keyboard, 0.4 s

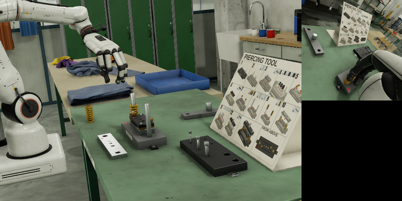R -175 283 1546, 6 100 -3, 72 -7 -69, 58, tips 21 27 176, 34 106 178, 9 106 177, -14 57 93, -31 56 84. Base. Camera 469, -2 24 97, 100 9 0

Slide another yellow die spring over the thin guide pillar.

> a80 f40 w29 e3 j1 x1
